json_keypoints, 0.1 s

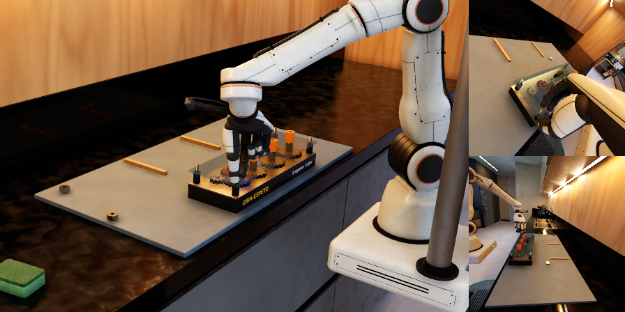R 439 192 112, -1 0 -100, 41 -91 0, 28, tips 21 42 176, 34 91 178, 9 91 177, -14 57 91, -31 56 82. Base. Camera -362 1471 736, 50 -79 -36, -83 -55 5
{"arm": {"points": [440.9, 191.8, 232.3, 429.6, 213.6, 112.4, 449.4, 169.5, 112.2], "thumb": [21.0, 41.7, 176.1], "index": [33.7, 91.3, 178.0], "middle": [9.3, 91.2, 177.5], "ring": [-14.0, 56.6, 91.3], "little": [-30.8, 55.6, 82.2]}, "base": [0.0, 0.0, 0.000]}

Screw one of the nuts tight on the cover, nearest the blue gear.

{"arm": {"points": [438.6, 191.1, 233.4, 419.5, 206.1, 113.4, 457.4, 175.4, 113.5], "thumb": [21.1, 41.5, 176.1], "index": [33.6, 91.3, 177.8], "middle": [9.3, 91.3, 177.5], "ring": [-14.5, 56.7, 93.1], "little": [-30.2, 55.7, 83.8]}, "base": [0.0, -0.1, 0.000]}
